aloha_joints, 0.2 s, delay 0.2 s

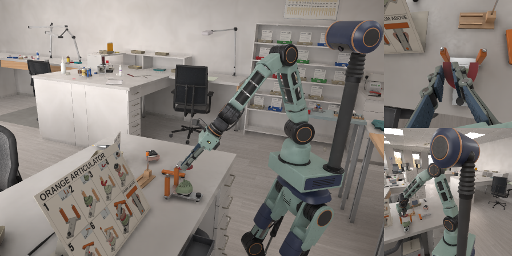R joints 11 17 24 119 118 -27 82, 577 11 164, 54 -20 -82, -34 -94 1, 18. Torso joints 401. Base. Camera 925 1086 701, -31 -90 -32, -95 31 5
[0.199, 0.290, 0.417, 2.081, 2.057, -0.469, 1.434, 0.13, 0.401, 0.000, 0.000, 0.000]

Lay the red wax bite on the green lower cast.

[0.197, 0.287, 0.413, 2.095, 2.042, -0.453, 1.451, 0.10, 0.401, 0.000, 0.000, 0.000]
